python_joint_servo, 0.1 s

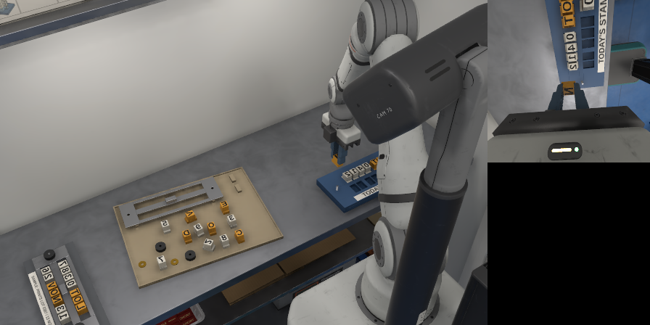R joints 24 37 113 0 31 -112, 508 -199 112, 0 0 -100, -100 4 0, 20. Torso joints 587. Base. Camera -361 558 1159, 64 -34 -68, -50 -86 -4
arm.servo_j([0.419, 0.642, 1.967, -0.001, 0.534, -1.948])
arm.gripper.move(0.020)
torso.move(0.587)
base.move(0.000, 0.000, 0.000)

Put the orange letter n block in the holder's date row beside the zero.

arm.servo_j([0.543, 0.656, 1.955, -0.008, 0.534, -2.084])
arm.gripper.move(0.000)
